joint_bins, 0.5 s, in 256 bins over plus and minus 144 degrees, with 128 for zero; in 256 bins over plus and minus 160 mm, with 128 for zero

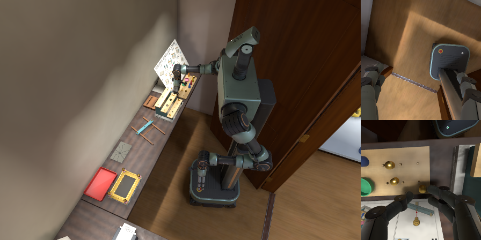R joints -2 37 80 38 -80 -78, 391 -483 56, 0 0 -100, 32 95 0, 25, tips 0 -22 146, 12 20 146, -12 20 147. L joints -43 8 126 1 -83 97, 186 281 73, 0 9 -100, 3 -100 -9, 126, tips 0 75 145, 12 -74 147, -12 -74 147. Torso joints 929. Base. Camera 292 873 1513, 3 -59 -81, -100 -7 1

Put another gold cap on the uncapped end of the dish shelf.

129 127 126 127 129 127 51 128 128 128 128 128 128 128 128 128 128 128 128 128 128 128 255 128 128 128 128 128 128 128 128 128 128 128 128 128
